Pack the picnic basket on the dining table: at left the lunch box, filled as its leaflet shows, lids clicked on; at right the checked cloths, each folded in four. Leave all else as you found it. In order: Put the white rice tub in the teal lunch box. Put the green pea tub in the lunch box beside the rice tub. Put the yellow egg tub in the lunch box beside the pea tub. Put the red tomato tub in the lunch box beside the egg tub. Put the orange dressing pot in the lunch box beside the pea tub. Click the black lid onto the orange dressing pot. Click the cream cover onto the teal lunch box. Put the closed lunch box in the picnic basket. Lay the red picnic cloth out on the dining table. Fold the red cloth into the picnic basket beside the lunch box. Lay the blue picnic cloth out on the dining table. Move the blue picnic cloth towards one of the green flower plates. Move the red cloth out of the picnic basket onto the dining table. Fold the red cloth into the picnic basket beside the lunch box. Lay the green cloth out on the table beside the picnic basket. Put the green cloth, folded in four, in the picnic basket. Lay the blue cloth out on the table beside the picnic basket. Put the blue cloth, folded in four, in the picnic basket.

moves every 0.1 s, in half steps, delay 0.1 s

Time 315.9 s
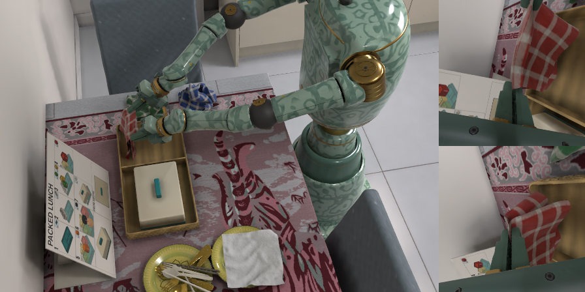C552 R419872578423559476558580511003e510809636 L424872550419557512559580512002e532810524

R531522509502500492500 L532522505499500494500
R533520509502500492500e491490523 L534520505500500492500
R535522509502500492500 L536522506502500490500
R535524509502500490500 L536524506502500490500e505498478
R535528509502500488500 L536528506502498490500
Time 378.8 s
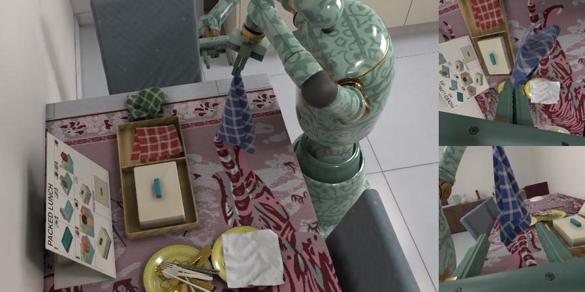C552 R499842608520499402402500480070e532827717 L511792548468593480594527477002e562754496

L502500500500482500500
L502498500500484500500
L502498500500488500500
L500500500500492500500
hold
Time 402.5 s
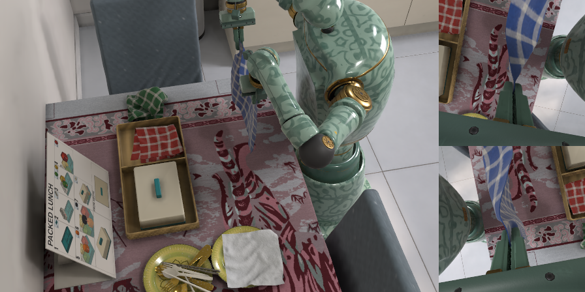C552 R515818603507593463402500480002e512788693 L527818545495597524598500520002e563785470

hold
hold
hold
hold
hold
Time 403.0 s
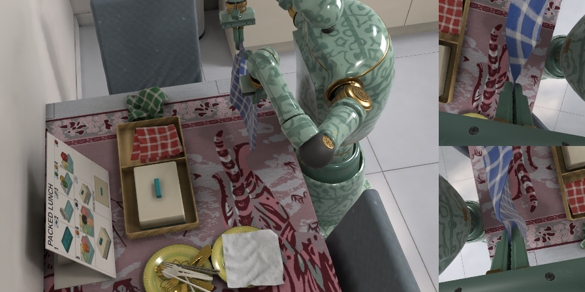C552 R515818604507593463402500480002e512788693 L527818545495597524598500520002e563785470

hold
hold
hold
hold
hold
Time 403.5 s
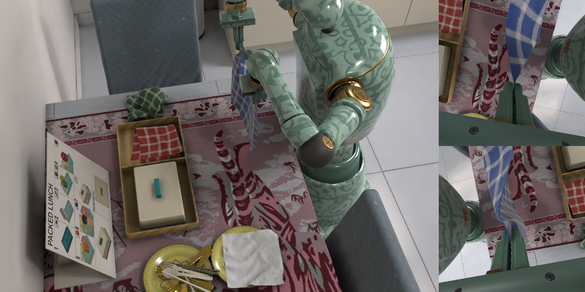C552 R515818604507593463402500480002e512788693 L527818545495597524598500520002e563785470

hold
hold
hold
hold
hold
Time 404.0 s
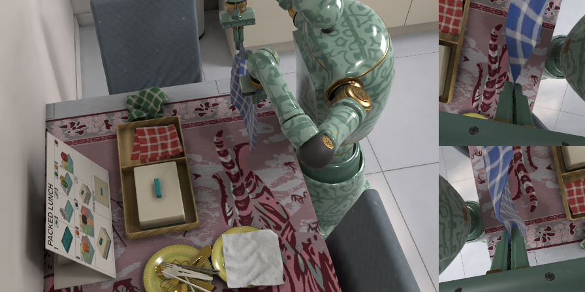C552 R515818604507593463402500480002e512788693 L527818545495597524598500520002e563785470

hold
hold
hold
hold
hold
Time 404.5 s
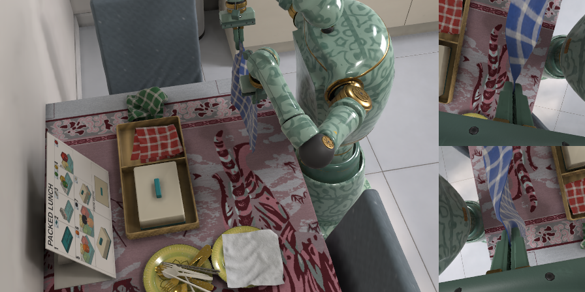C552 R515818604507593463402500480002e512788693 L527818545495597524598500520002e563785470

hold
R503502503502500500500 L504502501
R507504504504500501500 L506504499498500500500
R509506504505500503500 L510506500
R513510507508500502500 L514508501497500497500
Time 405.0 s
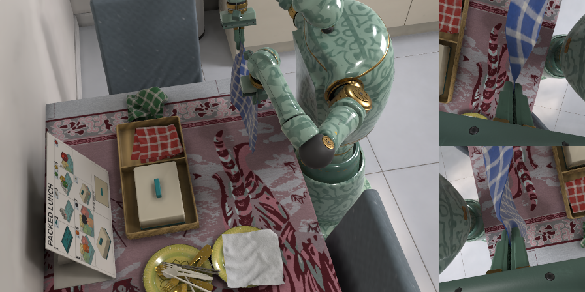C552 R516819604506594466402500481002e512787693 L528819545495597523598500520002e563785470

R516512510510500502500 L518510500495500497500
R518514512512498502500 L520512500492500498500
R518514512514498503500 L522514501492500498500
R518514510514500503500 L520514500494500499500
R517512508510500502500 L518512500494502499500
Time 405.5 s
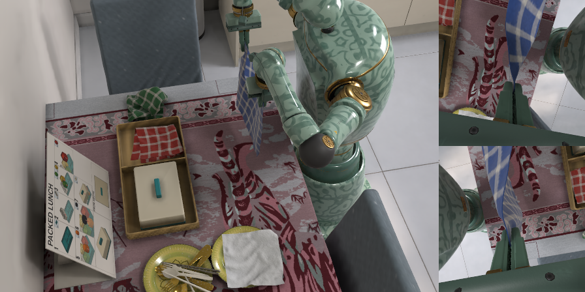C552 R520823607505597476402500480002e512784691 L533823545497598517598500520002e563785470

R515510507508500502500 L516508499
R511506506506500501500 L512506501497500497500
R507504504506500501500 L508504500
L504502501498500500500
R504500501
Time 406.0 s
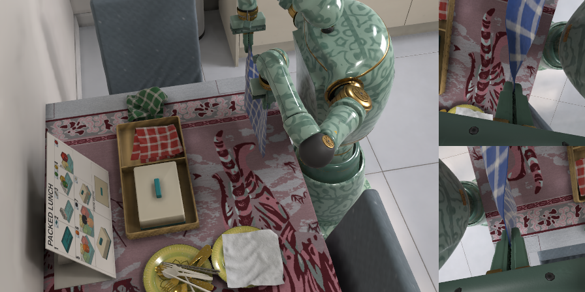C552 R522825608503598481402500481002e512782689 L535825545498599514598500520002e563784470

hold
hold
hold
hold
hold
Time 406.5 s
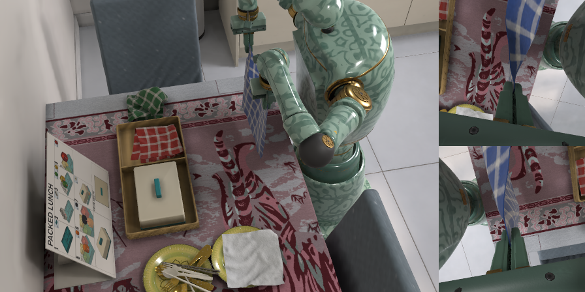C552 R523825608503598481402500481002e512782689 L535824545497599514598500520002e563784470

hold
hold
hold
hold
hold
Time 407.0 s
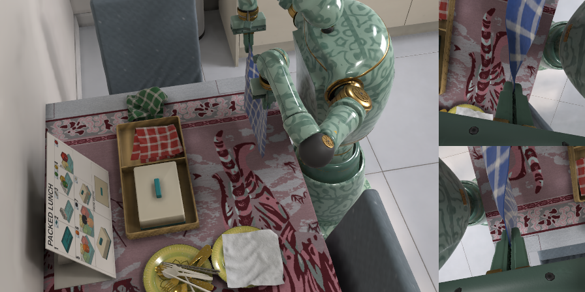C552 R523825608503598481402500481002e512782689 L535824545497599514598500520002e563784470

hold
hold
hold
hold
hold
R500508500 L502508498
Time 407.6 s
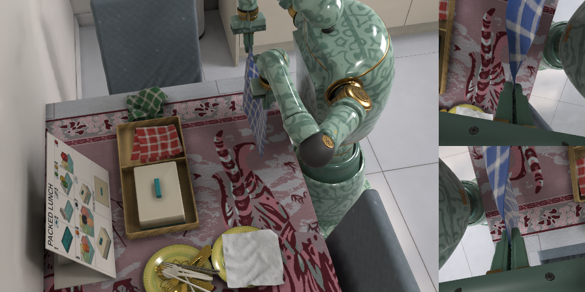C552 R523825608503598481402500481002e512782689 L535824545497599514598500520002e563784470

R498516502 L500516498
R494524501 L495524497
R490530500e495516505 L491532496
R484540499 L487542495
R478546497 L481546494
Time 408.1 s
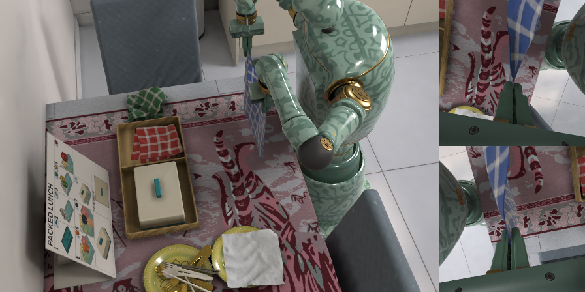C552 R521831608503598481402500481002e510787690 L534831544498599514598500520002e562789469

R472546496 L475546493
R468546495 L469546493
R467544493 L467544493
R465544493 L465544493
R463542492 L465542491
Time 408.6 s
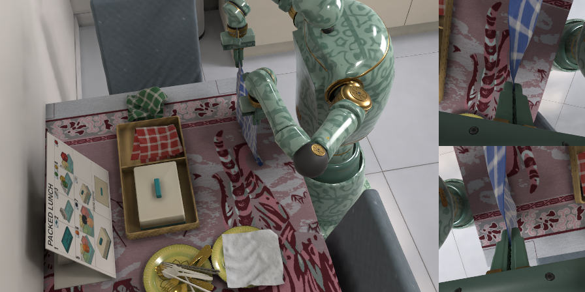C552 R513844607504598481402500480002e507797689 L526844542498599514598499520002e559795469

R463540492 L463540492
R463538492 L461540492
R461538492 L461538492
R459540491 L461538492
R459538491 L461538492
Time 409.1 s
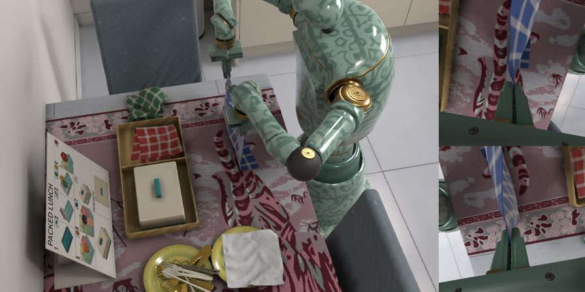C552 R502855605504598481402500480002e504806687 L515855540498599514598499519002e555800471

R459538491e494524491 L461538490
R461538490e494522491 L461538490
R461536490 L461538492
R459536491 L459538491e481512512
R459536491 L459536491
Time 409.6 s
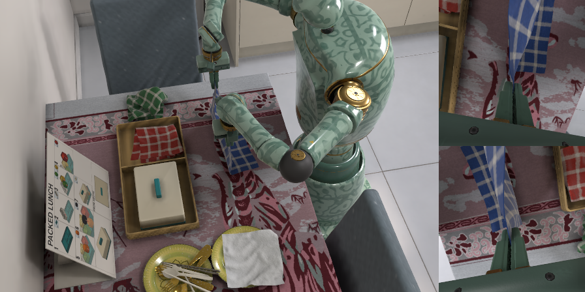C552 R491865602504598482402500480002e502813683 L504866538498599514598499519002e550805473

R457536491 L459536489
R457534491e498562481 L459536491
R457534489e505594477 L457536491
R457538491e511610468 L457534491
R459536491e519610459 L459534489
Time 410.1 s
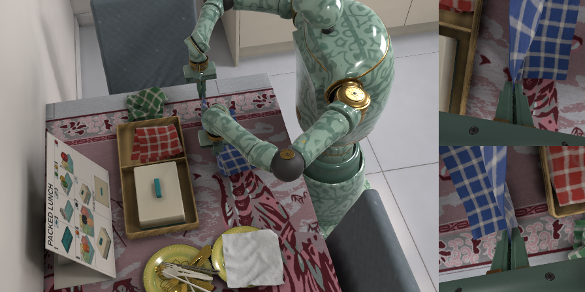C552 R478876599504598481402500480002e502831677 L491877535498599514598499519002e544810477

R465532493500500502500e522598454 L465530493
R470526496e524582452 L471524494
R476520497e522566456 L478518495
R484514497e518546465 L484512497
R492506498e510524480 L492506498
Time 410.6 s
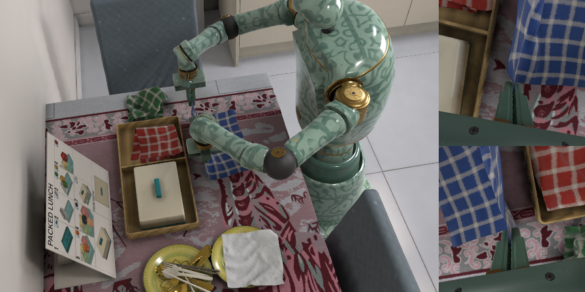C552 R471883598504598481402500480002e508851665 L484883534498599514598500519002e541813481

R498500500500500500500
hold
hold
hold
R502498500
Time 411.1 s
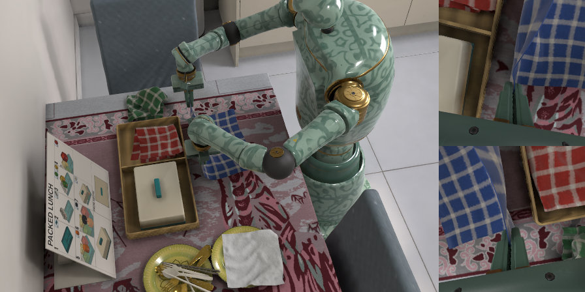C552 R470883598504598481402500480002e508852664 L483884534497599514598500519002e541813481

hold
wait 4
L502498500
R505496503500498502500 L508496502
R513494505499498504500 L515492505498498502500
R521492508499498504500 L525490509497496505500
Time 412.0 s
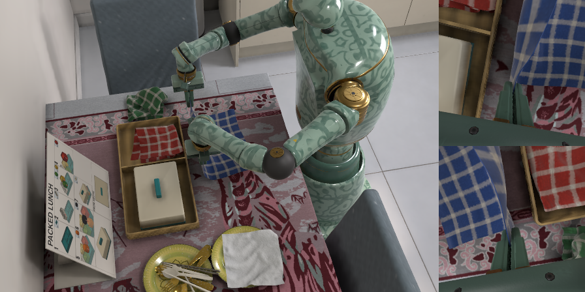C552 R471883598503598481402499480002e509852666 L484883534497599514598500520002e541813480

R526494512499498506500 L532492511498496508500
R532496511498496508500 L542494513498496508500
R538498514498494510500 L548498516498496508500
R542504515498494510500 L550504517498496508500
R542512515498496510500 L552512517496496509500
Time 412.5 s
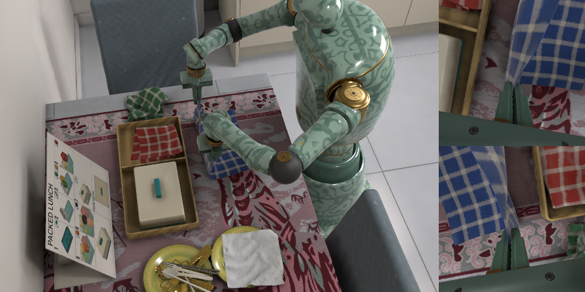C552 R480882602495598479403490476002e513855674 L496882538488599511597509524002e547813475

R538518512498496508500 L548518516496496509500
R536520512498496508500 L544520515498496508500
R534524513498496508500e533530519 L542522513498498508500
R532526511498496508500 L540524513498498508500
R529528510498498508500 L536526512498496508500
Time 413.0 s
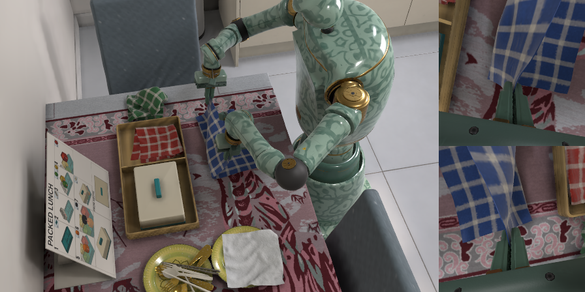C552 R489887604489597477405483473002e521862680 L507887541480598509595517526002e550817473

R525526507498498508500 L532528511496498507500e500512500
R521524507499498506500e533526509 L527524510497498505500e497508503
R520516500499496506500e499482526 L523520507499498504500
R518516502499498506500e453414558 L519520506499498504500
R516522510e453406559 L519520506499498504500
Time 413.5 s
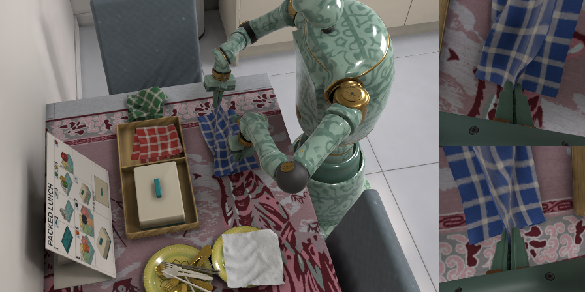C552 R495893605484596476407477471002e522859687 L514894543475597507593522528002e550820473

R516526514498500502500e483446539 L519522506497500503500
R517524508e499480522 L519524506497500503500
R515522505500500502500e503492513 L515522505499500504500
R511520504500500502500e504498509 L514520503
R509514504e505500507 L510516502500500502500e506522499
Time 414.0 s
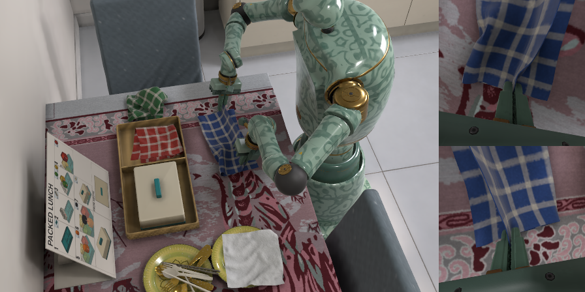C552 R499900608482595475407475472002e520851693 L519900545472596506593525528002e550824474

R508510502e503502505 L506512501e508524500
R506508501e503502503 L504506501e506518499
R502504500500500502500e502500502
L502500500
hold
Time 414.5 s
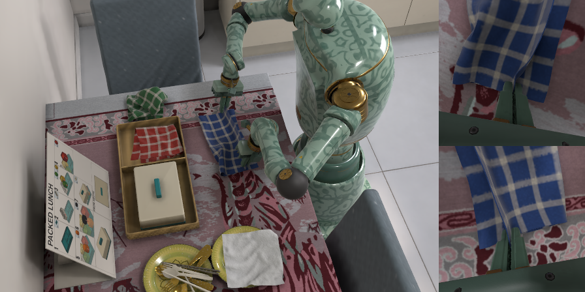C552 R500903608481595475408474472002e521852694 L520902545472596505592526528002e551828474

hold
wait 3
R502498500500500500526 L502498500500500500526
R504494501500500500533 L504496501500500500533
R506486501 L506488501500502502500
R507478504498502500507 L506478501500504502505
